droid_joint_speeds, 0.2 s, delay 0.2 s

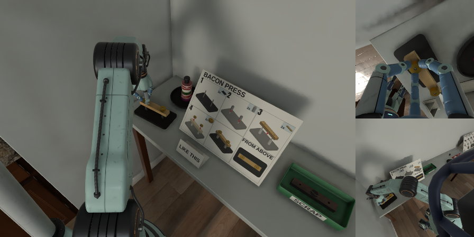R joints -27 47 71 -4 55 101, 541 283 80, 1 0 -100, 32 -95 0, 20, tips 0 -17 144, 17 8 145, -16 9 145. Torso joints 283. Base. Camera -71 -189 811, 59 29 -76, 43 -90 -1

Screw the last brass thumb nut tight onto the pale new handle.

[0.00, 0.00, 0.00, -0.01, 0.00, -0.18, 0.98, 0.000, -0.061, 0.049, 0.088, 0.023, 0.083, -0.072, 0.049, 0.081, 0.000, 0.000, 0.000, 0.00]
